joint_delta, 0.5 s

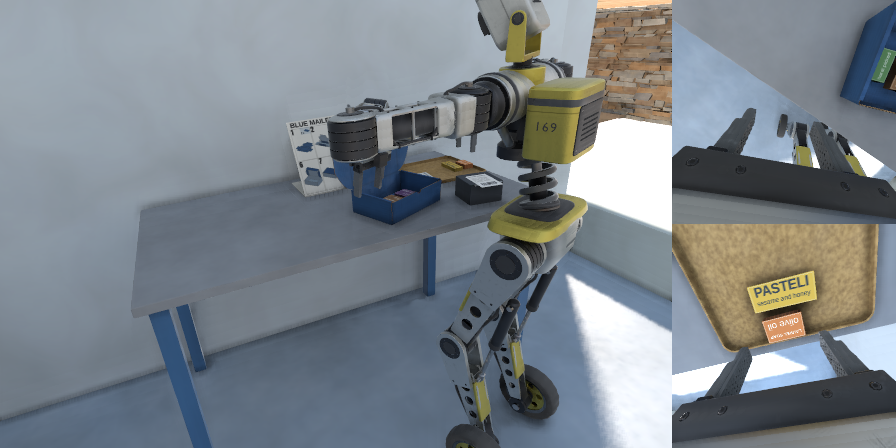R joints 87 64 -106 66 97 -72 -66, 472 -496 91, 0 0 -100, 92 -40 0, 87. L joints 92 83 -95 143 79 -83 61, 303 277 183, 17 0 -99, 0 -100 0, 70. Torso joints 444. Base. Camera -431 1036 575, 69 -59 -42, -68 -73 -8

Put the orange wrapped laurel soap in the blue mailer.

R448473503467506545489498 B500500500
